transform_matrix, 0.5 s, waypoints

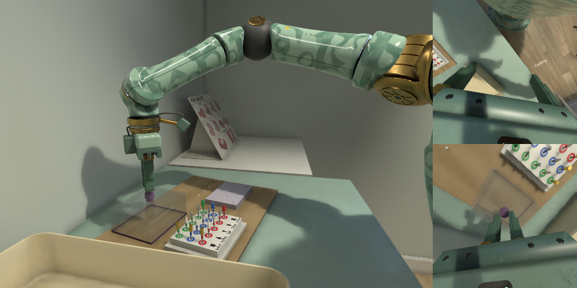R 530 -506 108, 0 0 -100, 1 100 0, 17. L 285 1 319, 0 0 -100, 0 100 0, 110. Base. Camera 611 65 335, -39 -89 -24, -92 40 0
right matrix: -1.000 0.008 0.002 0.530 0.008 1.000 0.003 -0.506 -0.002 0.003 -1.000 0.108; gripper: 0.017
left matrix: -1.000 0.000 -0.003 0.285 0.000 1.000 -0.001 0.001 0.003 -0.001 -1.000 0.319; gripper: 0.110
base: 0.000 0.000 0.000

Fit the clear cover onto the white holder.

right matrix: -1.000 0.010 0.004 0.530 0.010 1.000 0.001 -0.506 -0.004 0.001 -1.000 0.082; gripper: 0.040
left matrix: -1.000 0.000 -0.002 0.285 0.000 1.000 -0.001 0.001 0.002 -0.001 -1.000 0.319
